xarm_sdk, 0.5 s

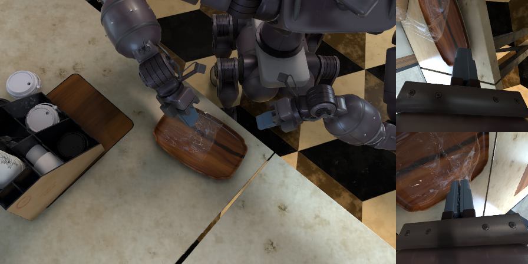R 499 -393 880, 37 48 -80, 48 63 61, 2. L 499 -190 838, 3 -77 -64, -4 64 -77, 0. Camera 901 -450 1760, -38 8 -92, 6 100 6
right.set_servo_cartesian([499.4, -393.2, 879.9, 142.7, 0.0, 142.6])
right.set_gripper_position(14)
left.set_servo_cartesian([499.5, -189.6, 837.9, -129.9, -0.6, -177.5])
left.set_gripper_position(0)

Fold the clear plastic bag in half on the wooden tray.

right.set_servo_cartesian([500.7, -391.8, 878.3, 142.1, 0.1, 142.8])
right.set_gripper_position(0)
left.set_servo_cartesian([495.1, -194.3, 836.6, -129.6, -0.5, -176.9])
